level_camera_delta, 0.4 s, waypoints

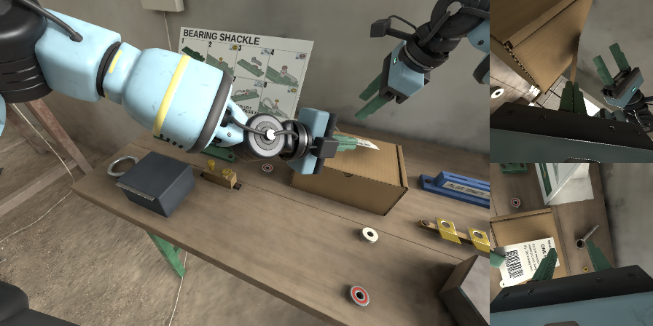R 276 235 438, -22 90 37, 40 -26 88, 57. L 208 259 326, 91 28 30, 15 -91 39, 0. Base. Head 14 44. Camera 1212, 0 70 72, 100 0 0

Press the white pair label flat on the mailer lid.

R497548494500499500500 L497522491500500500500 B500500500 E500500
